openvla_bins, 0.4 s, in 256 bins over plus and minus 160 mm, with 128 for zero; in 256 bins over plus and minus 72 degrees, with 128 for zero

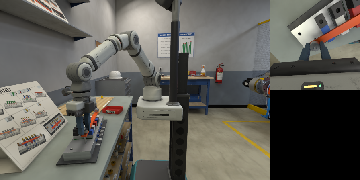R -198 155 559, 2 98 18, 38 -17 91, 27. Base. Camera 347, -2 -98 -18

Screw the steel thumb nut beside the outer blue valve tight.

128 128 128 130 216 144 32 128 128 128
